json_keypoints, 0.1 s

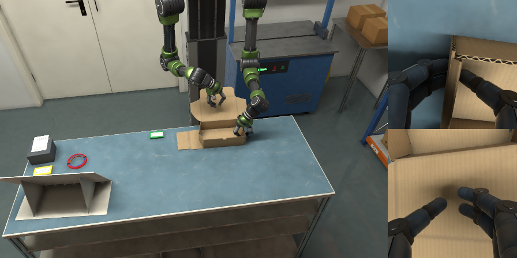R 326 -12 955, -5 18 -98, -9 -98 -18, 13, tips 0 -15 146, 12 15 147, -12 15 147. L 483 107 829, 0 0 -100, -1 -100 0, 9, tips 0 15 143, 12 -11 143, -12 -12 144. Base. Camera 1649 -311 2055, -72 9 -69, 15 99 -3
{"right": {"points": [331.7, -34.1, 1073.2, 327.0, 3.6, 958.2, 324.0, -28.4, 952.5], "thumb": [0.0, -15.1, 145.7], "index": [11.5, 14.7, 147.2], "middle": [-11.5, 14.6, 146.8]}, "left": {"points": [482.9, 106.7, 948.7, 483.0, 92.4, 828.6, 483.3, 121.7, 828.7], "thumb": [0.0, 14.7, 143.1], "index": [11.5, -11.3, 143.5], "middle": [-11.5, -12.1, 143.7]}, "base": [0.0, 0.0, 0.000]}

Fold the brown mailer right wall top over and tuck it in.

{"right": {"points": [352.0, -17.3, 1067.8, 359.9, 39.3, 961.1, 354.8, 9.0, 949.7], "thumb": [0.0, -15.3, 145.8], "index": [11.5, 15.1, 147.0], "middle": [-11.5, 14.8, 147.6]}, "left": {"points": [482.8, 106.9, 948.4, 483.0, 96.9, 828.4, 483.2, 116.9, 828.4], "thumb": [0.0, -10.0, 129.3], "index": [11.5, 1.2, 138.6], "middle": [-11.5, 5.2, 136.3]}}
